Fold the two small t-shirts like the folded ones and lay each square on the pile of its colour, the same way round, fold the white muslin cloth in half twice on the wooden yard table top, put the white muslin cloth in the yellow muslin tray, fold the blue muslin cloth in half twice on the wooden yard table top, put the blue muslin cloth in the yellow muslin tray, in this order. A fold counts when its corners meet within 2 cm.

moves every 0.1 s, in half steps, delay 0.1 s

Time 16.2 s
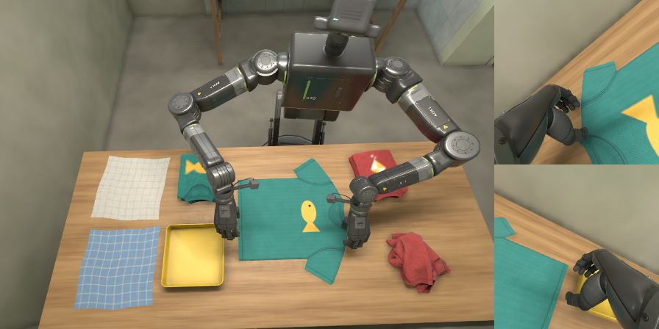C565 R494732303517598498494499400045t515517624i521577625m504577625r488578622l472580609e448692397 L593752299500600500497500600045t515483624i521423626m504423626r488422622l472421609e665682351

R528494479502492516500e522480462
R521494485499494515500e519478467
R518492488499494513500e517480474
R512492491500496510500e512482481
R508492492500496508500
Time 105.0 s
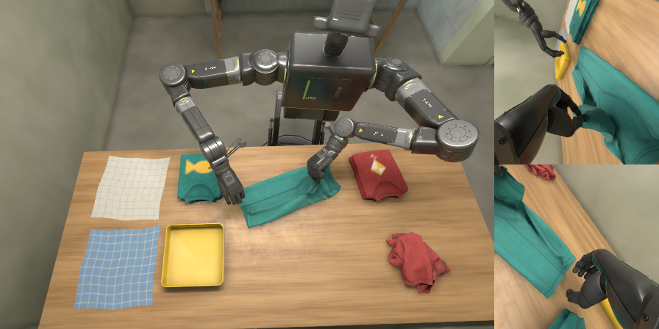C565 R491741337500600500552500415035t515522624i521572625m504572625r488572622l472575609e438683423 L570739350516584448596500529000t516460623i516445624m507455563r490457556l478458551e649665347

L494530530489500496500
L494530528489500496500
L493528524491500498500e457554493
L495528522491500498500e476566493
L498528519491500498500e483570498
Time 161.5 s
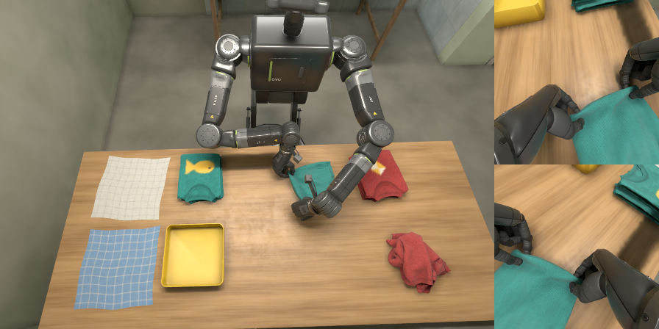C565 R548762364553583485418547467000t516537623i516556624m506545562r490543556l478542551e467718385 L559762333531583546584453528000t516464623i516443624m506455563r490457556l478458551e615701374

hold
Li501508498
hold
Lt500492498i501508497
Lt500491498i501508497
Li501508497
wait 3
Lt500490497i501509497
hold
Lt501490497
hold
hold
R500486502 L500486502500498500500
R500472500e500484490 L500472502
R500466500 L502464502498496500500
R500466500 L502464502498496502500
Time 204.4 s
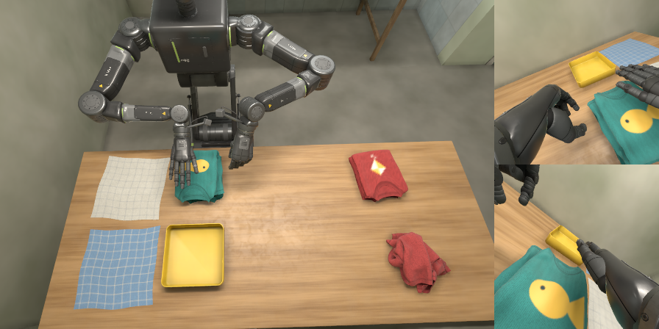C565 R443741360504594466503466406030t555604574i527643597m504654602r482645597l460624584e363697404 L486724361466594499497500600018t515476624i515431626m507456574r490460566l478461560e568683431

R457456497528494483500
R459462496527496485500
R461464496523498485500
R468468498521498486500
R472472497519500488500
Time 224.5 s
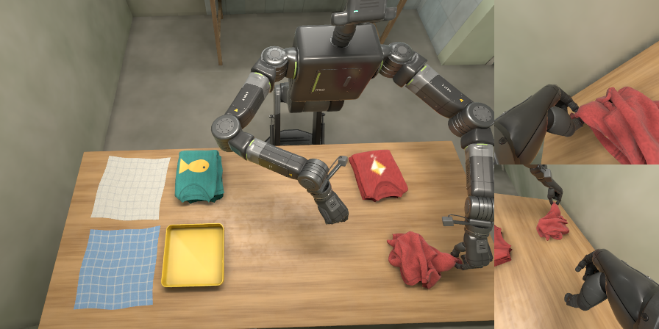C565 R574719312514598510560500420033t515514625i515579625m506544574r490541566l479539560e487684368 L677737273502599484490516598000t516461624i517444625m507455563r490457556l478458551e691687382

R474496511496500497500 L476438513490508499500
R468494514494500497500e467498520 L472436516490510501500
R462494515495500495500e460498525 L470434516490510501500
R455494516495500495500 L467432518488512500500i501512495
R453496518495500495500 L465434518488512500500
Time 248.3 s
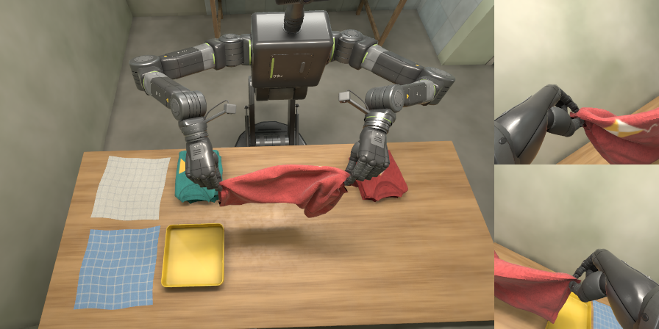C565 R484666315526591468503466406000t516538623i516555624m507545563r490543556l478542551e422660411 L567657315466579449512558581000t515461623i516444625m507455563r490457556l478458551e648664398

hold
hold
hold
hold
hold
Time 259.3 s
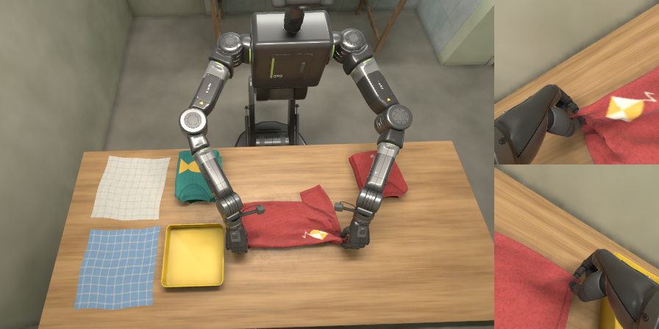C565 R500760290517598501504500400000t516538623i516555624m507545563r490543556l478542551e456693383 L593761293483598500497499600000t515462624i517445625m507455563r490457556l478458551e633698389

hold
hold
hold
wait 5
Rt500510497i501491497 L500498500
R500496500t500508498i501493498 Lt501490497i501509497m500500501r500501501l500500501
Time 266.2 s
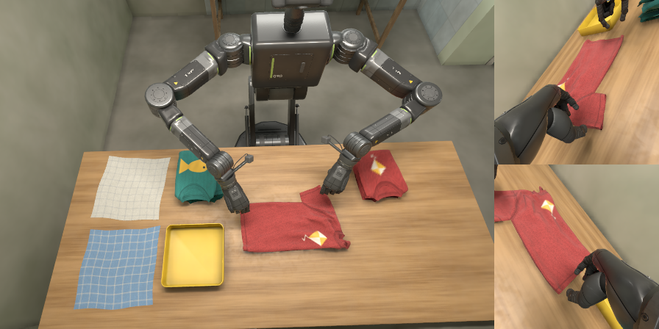C565 R497747326503600501546500411019t515523624i515570625m506543574r490540566l479539560e428683400 L579747344497600501548501588021t515478625i515428626m506457574r490460566l479461560e659692407

R502516494502532492500t500500501i499500501m500500501 L496516498502468508500i500501500
R502518494500536492500t500502500i500498500m500500501 L496520498502466508500
R504520496500534492500t501506499i501493499m500500498r500501498l500501498 L496522498500466508500
R504520496500530494500t500500501i500500499m500501500r500500501l500500501e510514492 L496522500500468506500
R502522498500526496500t500499500i500502500m500500501r500500501e510512492 L496520500500474504500t500499500i500501500
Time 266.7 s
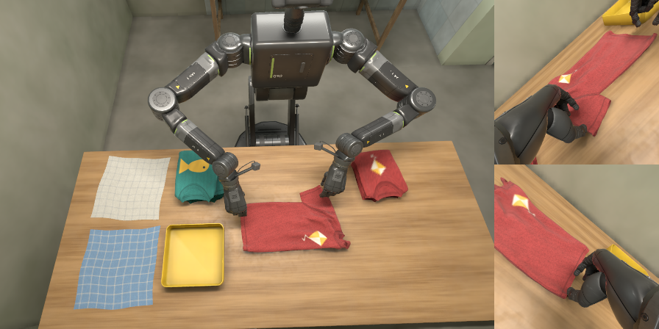C565 R498752324511599501518499402013t515527624i516566625m506543574r490540565l478539559e430687399 L577753343489599501519502598020t515478625i515429626m506457574r490460566l479461560e657698406

R500522498498518496500i499504501e508512494 L498520500500484504500
R502522500498510498500t500499500 L500522502500490502500
R502518500 L500520502
R500516502 L500516502
R500512502 L500514502
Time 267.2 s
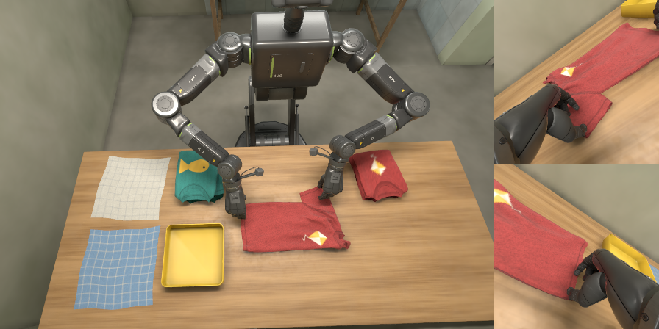C565 R498759323514599499503498400016t515525624i515568626m506543575r490540566l478539560e432690397 L577759343486599499505502600019t515477625i515429626m506457574r490460566l479461560e654702406

R500512502 L500512502
R500510502 L500510502
R500508502 L500508502
R500504502 L500506502
R500504502 L500504502
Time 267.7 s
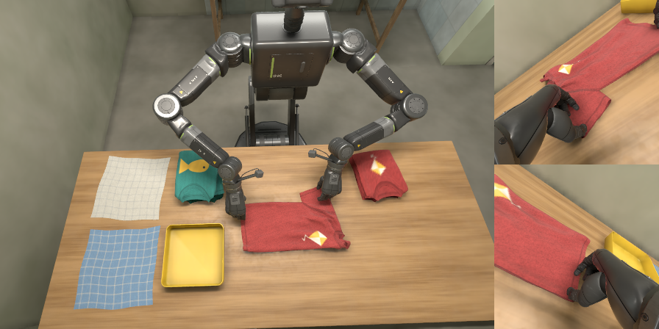C565 R498762323514599498503498400016t515525624i515568626m506543575r490540566l478539560e432692397 L577762343486599499505502600019t515477625i515429626m506457574r490460566l479461560e654704406

R500504502 L500504502e500496498
Lt500500499
hold
Rt500499500 L502504500
hold
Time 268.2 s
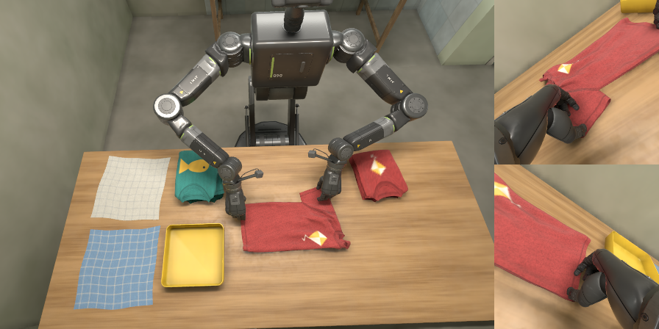C565 R498763323514599498503498400015t515526624i515568626m506543575r490540566l478539560e432692397 L576763343486599499505502600019t515477624i515429626m506457574r490460566l479461560e654704405

hold
Rt500502500i500497500 Lt500498500i499504499
Rt500503499i500496499m500500499l501500499 Lt500496501
Rt500509498i501490498m500500497r500500498l501501498 Li500503500
Rt501514497i502486496r500500497l501500497 Lt501500500
Rt501512497m500500497r500500497l501500497 Lt501493499i501507499m500500499r500500499l500500499
R502500500t501509498i501493498m500500497r500500497 Lt501487497i501513497m500500497r500500497l500500497
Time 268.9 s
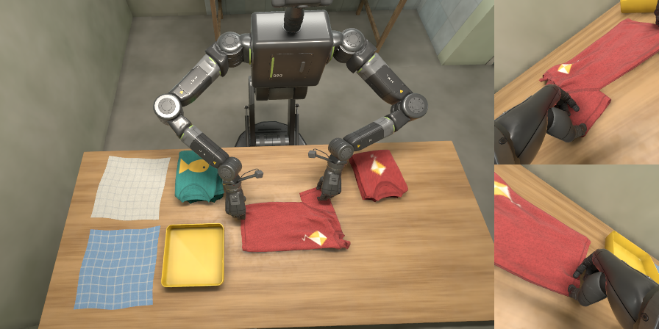C565 R498763323514599499503498400003t516533623i516559624m507543572r490540564l479539558e432692397 L576763343486599499505502600016t515476625i515432626m506457574r490460566l479461560e654704405

Rm500500497r500500497l500500497 Lt501485497i502514496l501500497
Rt500505499i500496499m500500497r500500497 Lt500488497i501511497m500500497r500500497
Rt501506499i501495499m500500497r500500497l500500498 Lt500493498m500500497r500500497l501499498
Rt501505499i501496499m500500497r500501497l500501498 Lm500500497l500500498
Rt501506499i501495499m500500497l500501498 Lt500495499i501505499m500500497r500500497l500500498
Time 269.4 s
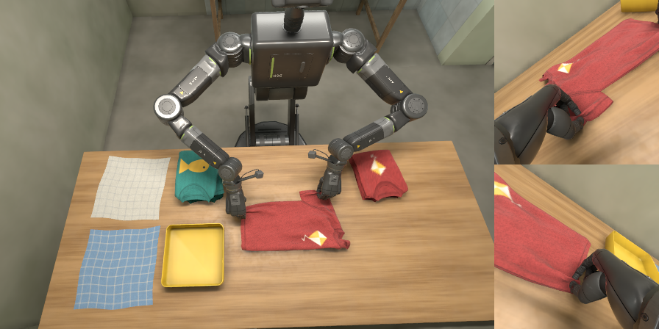C565 R498763323514599499503498400000t516538622i517554623m507543568r490540560l479539554e433693397 L577763342486599499505502600000t516462622i517446623m506457570r490460562l479461556e654704405

Rt501507498i501493498m500500497r500501498 Lt500494499i501506499m500500497r500500497l500500498
Rt501508498l500501498 Li501507498m500500497l500499498
Ri501492497m500501498r499501498 Lt500492498i501508498m500500497r500499498l500499498
Rt501509497l500501499 Li501508497r500499498l500499498
Rm500501499r499501499 Lt500491497i501509497m500499498
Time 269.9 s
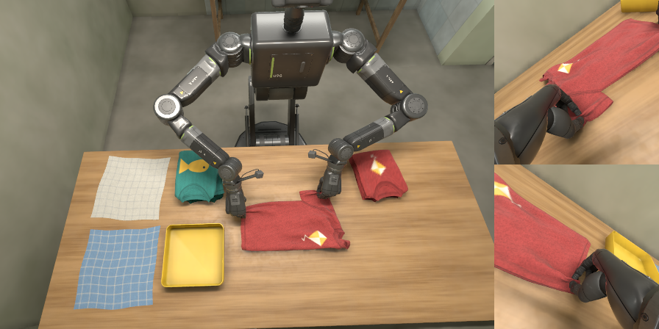C565 R498763323514599498503498400000t516539623i517554623m507544564r490541557l478541551e432693397 L577763342486599499505502600000t516462623i517447623m506456565r490460558l479460553e654704406

R500500502r500502499 Lr499499499l500499499
hold
Rr500501500 Li502509497m500499499r499499499
Lr500498499
Lt501490497
Li501509496
Li501510496
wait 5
R500494504 L500488502
R500486508502500498500 L500476502500500502500
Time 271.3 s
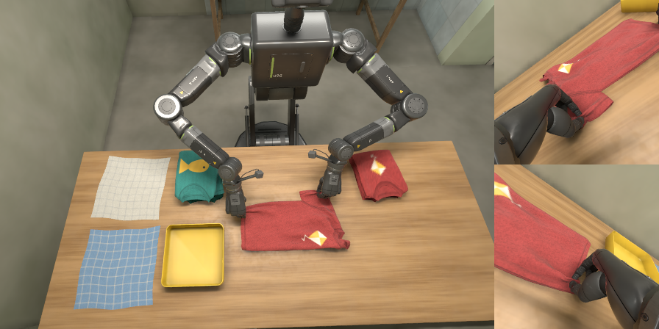C565 R498763323514599499503498400000t516539623i517554623m507545563r490543556l478541551e432693397 L577763342486599499505502600000t516462623i517447624m506455563r490457556l478458551e654704406

R500480508 L500466500t501489496
R500480508502500498500 L500464500502500502500
R500480510500500498500 L500464500
R498478510500500498500 L500464500502500502500
R500478508502500498500 L500464500
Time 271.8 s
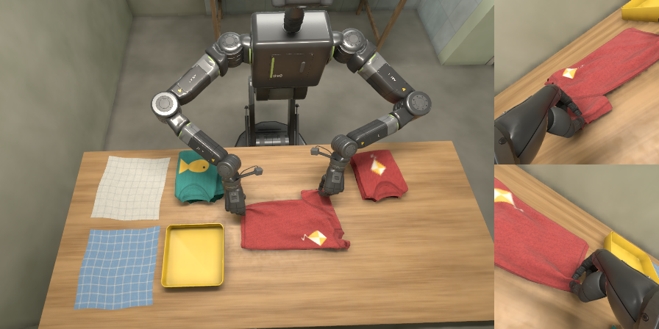C565 R498759325516599500503499400000t516539623i517554623m507545563r490543556l478541551e431691399 L577755342485599500505501600000t516462623i517447624m506455562r490457556l478458551e655701405

R500476508502500498500 L500462500500500502500
R500474510 L502460500500500502500
R500474510500500498500 L502458500e506478498
R500470508 L500458500502500502500e504474496
R500468508500500498500 L500456500
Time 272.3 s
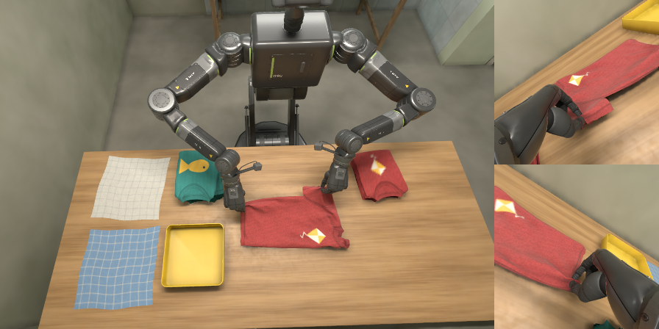C565 R498753327517599501503500400000t516539623i517554623m507545563r490543556l478541551e429688400 L577745342483599500505500600000t516462623i517447624m506455562r490457556l478458551e656696405

R500466510 L502454498500500502500
R500466510500500498500e492480506 L502452498500498502500
R500462510 L500450498
R500460510 L500450500500496502500
R500456508500500498500 L500446498
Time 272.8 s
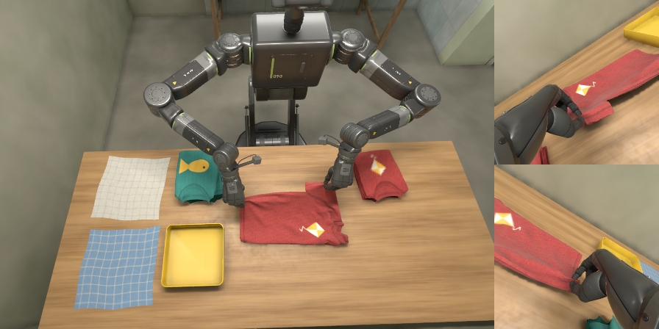C565 R498744329519598501503500400000t516539623i517554623m507545563r490543556l478541551e426684402 L577733341481598501504500600000t516462623i517447624m506455562r490457556l478458551e656691404

R500454508 L500444498500496502500
R502452510 L500444498500496502500e496470494
R502450510 L500444498500496500500
R500448510500500498500 L502442498500496500500
R500450512 L502444500500496502500
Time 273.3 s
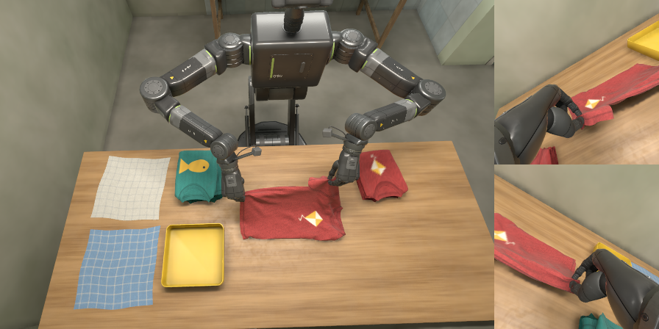C565 R498732331520598500503500400000t516539623i517554623m507545563r490543556l478541551e425680404 L577719340480598500500500600000t516462623i517447624m506455562r490457556l478458551e656684403

R500446512 L500440500500496502500
R500446512 L500442500500496500500
R500446512e500474504 L500440500
R500446512 L500442502
R499448514 L500442502
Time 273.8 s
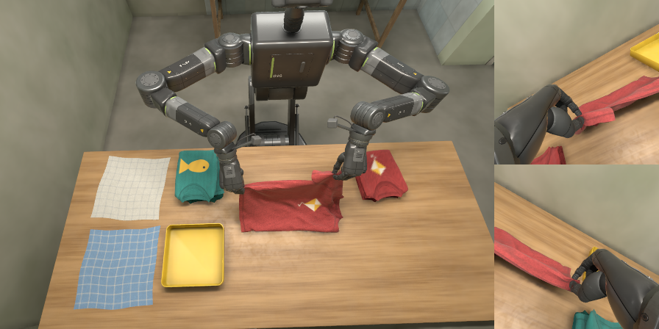C565 R498718333520598500503500400000t516539623i517554623m507545563r490543556l478541551e423675406 L577704339479598499497500600000t516462623i517447624m506455562r490457556l478458551e654678401

R501450516 L502444504
R501448516 L502444506
R499448516 L500446510
R499448518 L500446512
R499450518 L500448512
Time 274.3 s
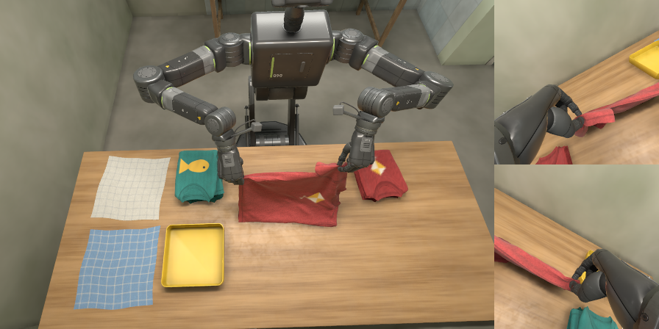C565 R497705337520598500503500400000t516539623i517554623m507545563r490543556l478541551e423670407 L577689341479598499497500600000t516462623i517447624m506455562r490457556l478458551e652671400

R501450518 L499450514e494472500
R501452518e502474506 L499452516e498470500
R501452520 L499452516
R499454518 L499454516
R499456518 L499456518
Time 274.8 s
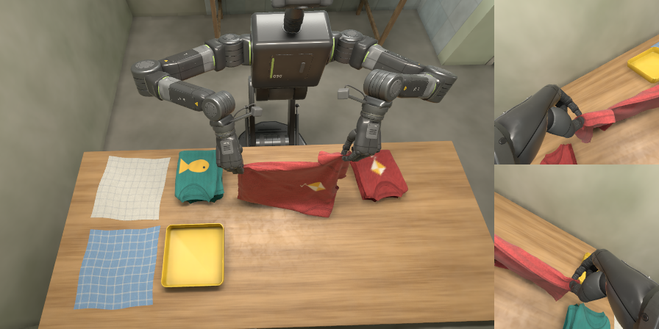C565 R497693342520598500503500400000t516539623i517554623m507545563r490543556l478541551e422665409 L576677344479598499497500600000t516462623i517447624m506455562r490457556l478458551e651664400

R501456518 L501458518
R501458518 L501460518
R501460518 L499460518
R501462516 L499462518
R499462516 L499464518
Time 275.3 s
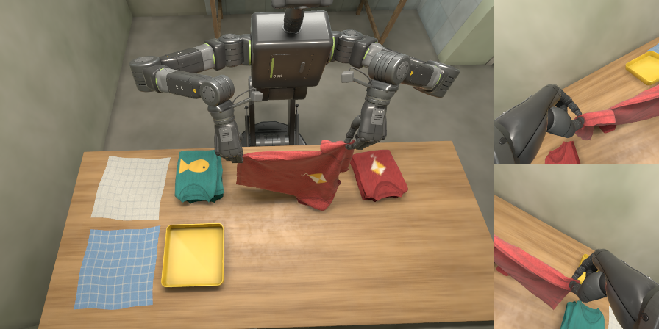C565 R497682346520598500503500400000t516539623i517554623m507545563r490543556l478541551e423661410 L576667348479598499497500600000t516462623i517447624m506455562r490457556l478458551e649659401

R499464516 L499466516
R501464516 L499466516
R501464516 L501466518
R501464516 L499468518
R501466516 L499470518
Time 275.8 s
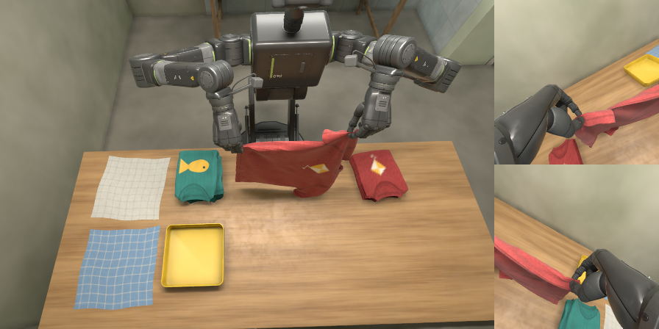C565 R497673349520598500503500400000t516539623i517554623m507545563r490543556l478541551e423658411 L576658352480598499497500600000t516462623i517447624m506455562r490457556l478458551e647654401

R501470516 L499472516e498480508
R500480510 L502482510
L502492506
hold
hold
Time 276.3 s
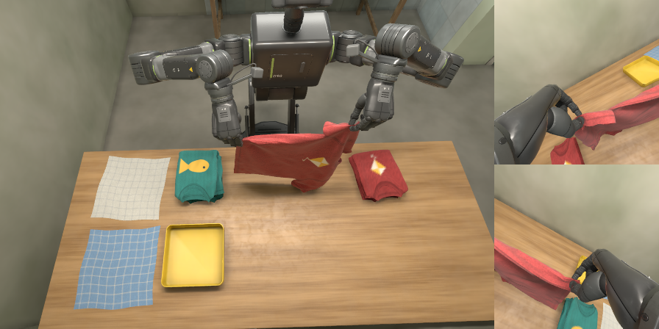C565 R497669352520598500503500400000t516539623i517554623m507545563r490543556l478541551e424655411 L576654354480598499497500600000t516462623i517447624m506455562r490457556l478458551e647650402

hold
hold
hold
hold
hold
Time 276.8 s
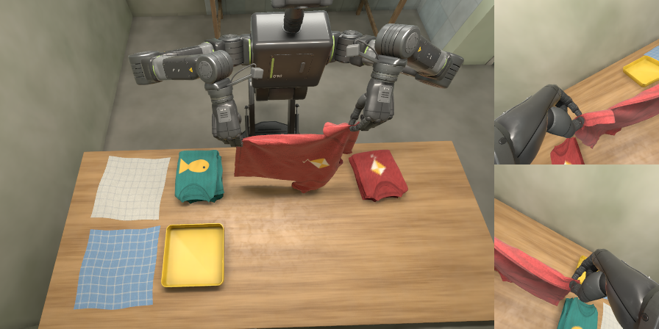C565 R497669351520598501503500400000t516539623i517554623m507545563r490543556l478541551e424655411 L576654354480598499497500600000t516462623i517447624m506455562r490457556l478458551e647650402

hold
hold
hold
hold
hold
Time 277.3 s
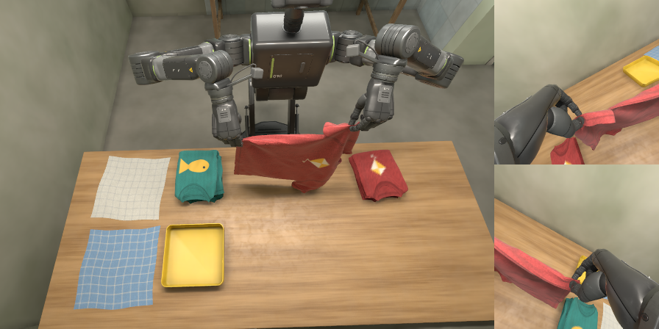C565 R497669351520598501503500400000t516539623i517554623m507545563r490543556l478541551e424655411 L576654354480598499497500600000t516462623i517447624m506455562r490457556l478458551e647651402

hold
hold
hold
hold
hold
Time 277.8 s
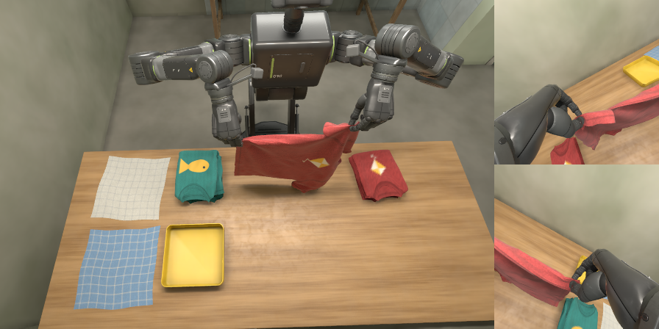C565 R497669351520598501503500400000t516539623i517554623m507545563r490543556l478541551e424655411 L576654354480598499497500600000t516462623i517447624m506455562r490457556l478458551e647651402

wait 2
R502496506 L502496504
R507492514506500500500e504488500 L507490514504500500500
R513486525510500500500e508482498 L515486527510500500500
R517484531512500500500e512480496 L519484533514500501500e511486516
R519488533514500501500 L519488533514500501500e511482520
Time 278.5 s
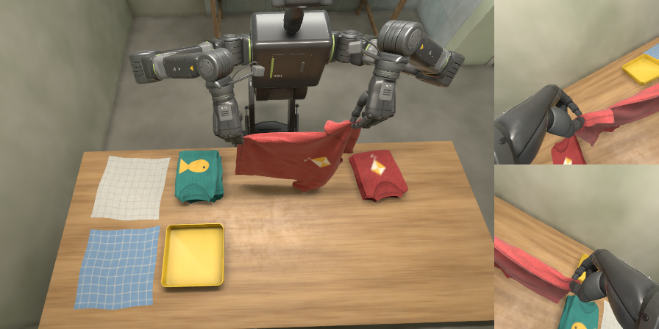C565 R498667354520598504503504400000t516539623i517554623m507545563r490543556l478541551e425653411 L577652357479598503497497600000t516462623i517447624m506455562r490457556l478458551e647649403

R517490533514500501500 L517488531512500500500e513476527
R513490533512500500500 L515492531512500500500e515478529
R511492532512500500500 L513492533512500500500e511484522
R511494532512498500500 L513494533512500500500e511486520
R509494532512498500500 L511496532512500500500e511484522
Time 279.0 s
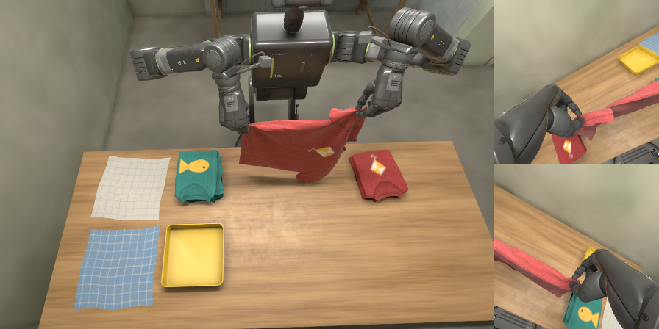C565 R502665362520597516503515401000t516539623i517554623m507545563r490543556l478541551e427650410 L581650365479597514497485599000t516462623i517447624m506455562r490457556l478458551e650644409

R507496532510500500500 L509496532512500500500e509488518
R505498532510500500500 L505498534510500500500e506494512
R503498534510500500500 L503498534510500500500e505490516
R500502538512500500500 L501500536512500500500e507486520
R498504540512500500500 L498502540512500500500e507488518
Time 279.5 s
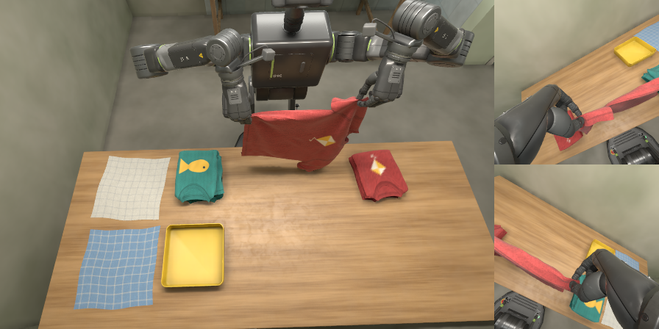C565 R504665371520595525503525403000t516539623i517554623m507545563r490543556l478541551e428648410 L583650374479595524497475597000t516462623i517447624m506455562r490457556l478458551e653641414

R498508542512500500500 L498508544512500500500
R498512544512500500500t501509497 L498512544512500500500
R498514542510500500500 L498516540510500500500
R499516534510500500500 L499518534508500500500
R499518522 L501516524506500500500
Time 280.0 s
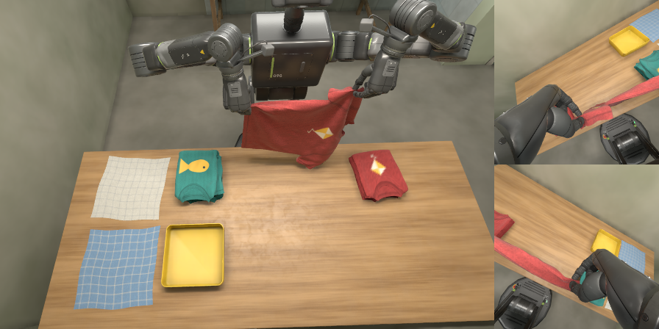C565 R503668382520592534503534406000t516539623i517554623m507545563r490543556l478541551e426649412 L583653385478592533497466594000t516462623i517447624m506455562r490457556l478458551e655641417

R500516510 L502514510
R500514494498500500500 L500514492498500500500
R501514478496500500500 L501514478496500500500
R501514464492500500500 L501514466492500500500
R504514456490500500500i501491497 L502514458490500500500
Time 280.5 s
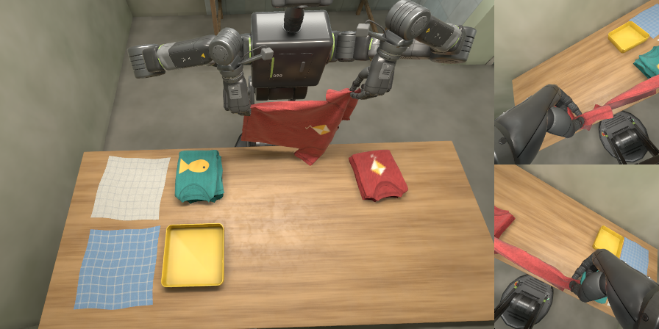C565 R503672383520591536503536407000t516539623i517554623m507545563r490543556l478541551e425651413 L583657386478591534497465593000t516462623i517447624m506455562r490457556l478458551e657643418

R504516454490500500500 L502516454490500500500
R502516454488500500500 L502516452488500500500
R502518456488500500500t501510497 L502518454490500500500
R502518458490500500500 L502518460490500500500
R502520462492500500500e502506494 L502520462492500500500e502508496
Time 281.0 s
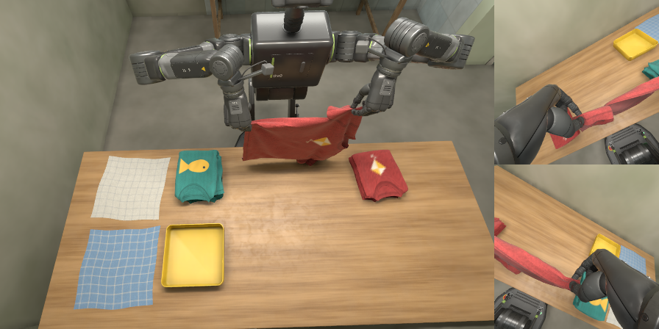C565 R504677370520594527503527404000t515538623i517554624m507545563r490543556l478541551e426654410 L583662373478594526497473596000t516462623i517447624m506455562r490457556l478458551e656646414

R501520464492500500500i502491497 L503522464492500500500
R501522466494500500500 L503522466492500500500
R501526466494500500500t501511496 L501524466494500500500
R501526464494500500500i501490496 L501524464494500500500
R501526464492500500500 L501528464494500500500
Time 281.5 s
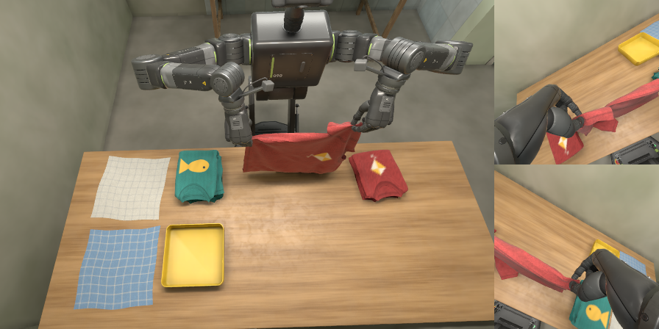C565 R504683360520596522504521402000t516538623i517554624m507545563r490543556l478541551e426657407 L584668363479596520497479598000t516462623i517447624m506455562r490457556l478458551e656649412

R501526466 L501528466492500500500
R501528466494500500500 L501528466
R501528466492500500500 L501526466494500500500
R501528466492500500500 L503528466494498500500
R501528468494500500500 L501528468492498502500
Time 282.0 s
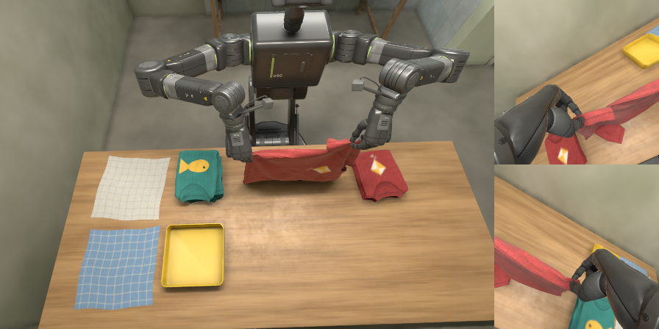C565 R505691350520597516504516401000t515538623i517554624m507545563r490543556l478541551e427661404 L584676352479597515497484599000t516462623i517447624m506455562r490457556l478458551e656654409

R501526470494502500500e504510492 L501526470492500502500
R501516482e500504498 L503516482
hold
L500496504
hold
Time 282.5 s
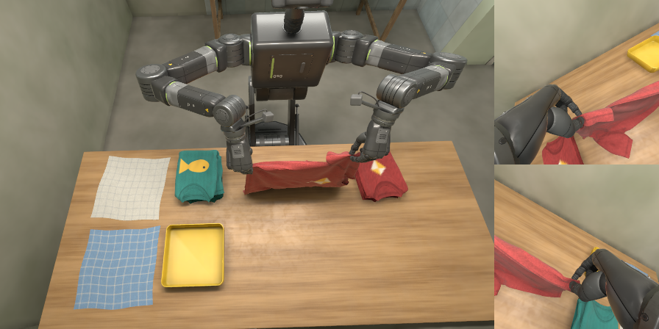C565 R505697343520597513503512401000t515539623i517554624m507545563r490543556l478541551e428663403 L584682345479597511497488599000t516462623i517447624m506455562r490457556l478458551e656657408

R500498502
hold
hold
R500498500
hold
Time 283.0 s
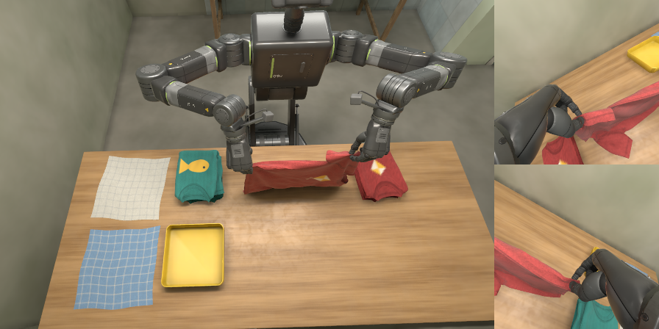C565 R505697343520597512503512401000t515539623i517554624m507545563r490543556l478541551e428663403 L584682346479597511497488599000t516462623i517447624m506455562r490457556l478458551e656657408

hold
hold
R502512488496500500500 L500512488498500500500
R503524474494500500500 L501524474496500500500
R501532468494500500500 L501532466494500500500
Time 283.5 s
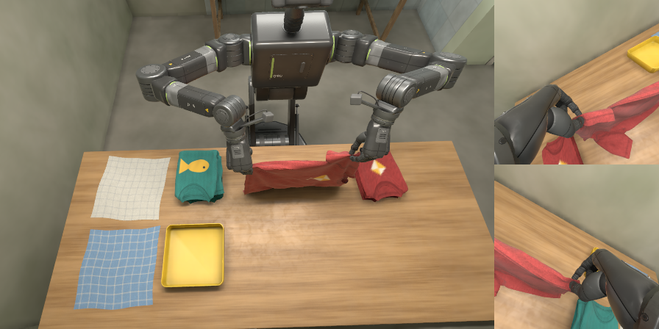C565 R505698342520597511503511401000t515539623i517554624m507545563r490543556l478541551e428663403 L584683345479597510497489599000t516462623i517447624m506455562r490457556l478458551e656657408

R501530468494500500500 L503530466492500500500
R501532468494500500500 L503532468
R501530470494500500500 L501530472494500500500
R501530470494500500500 L501532470492500500500
R501530470494500500500 L501530470
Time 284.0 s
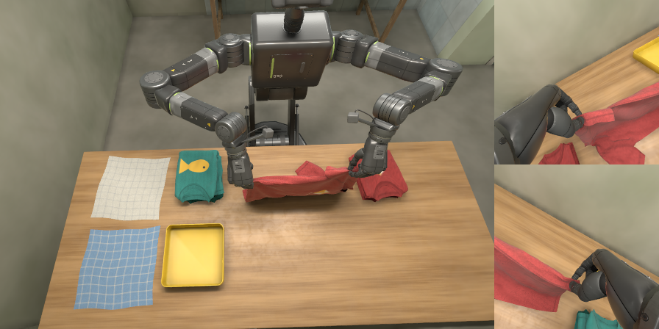C565 R505707333520598507503506400000t515539623i517554624m507545563r490543556l478541551e430668400 L584692335479598506497494600000t516462623i517447624m506455562r490457556l478458551e655662405

R501530470494500500500e506508492 L501530470494498500500
R501532472494500500500 L501530470494498500500
R501528470494500500500 L501532472494500500500
R501530472494500498500 L501528472494500500500
R501530472494500498500 L501530472
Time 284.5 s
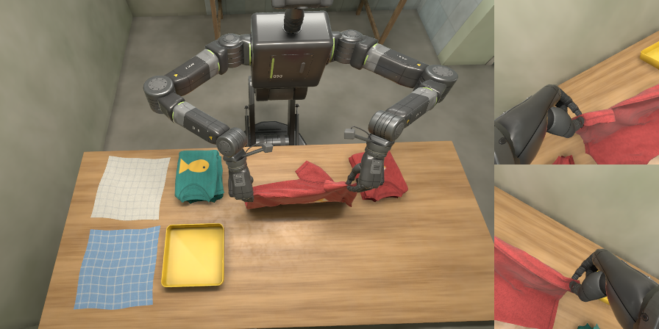C565 R506715324520598503503502400000t515539623i517554624m507545563r490543556l478541551e432671397 L585700327479598501497499600000t516462623i517447624m506455562r490457556l478458551e654667402

R501530472494500500500 L501528472496500500500
R501528472 L501530472496500500500
R501528474496500500500 L503528474496500500500
R501530476496500500500 L501530476496500500500e492512492
R501528474 L501528476496500500500e490506492
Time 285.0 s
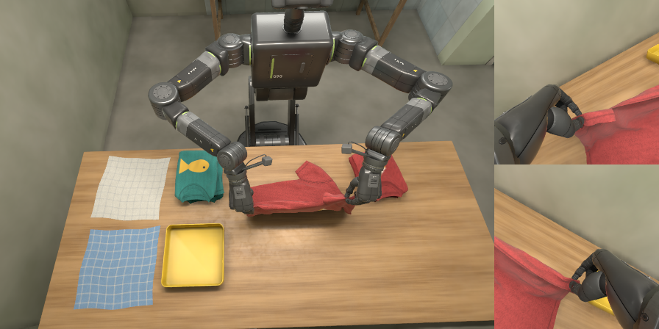C565 R506724316521598499504498400000t515539623i517554624m507545563r490543556l478541551e435676394 L585709319480598498497502600000t516462623i517447624m506455562r490457556l478458551e651671399

R501526476496500500500 L501526476496500500500e488510490
R501526476 L501528476496500500500
R501530476496500500500 L501530476496500500500
R501526474 L501526476496500500500
R501524476496500500500 L501524476
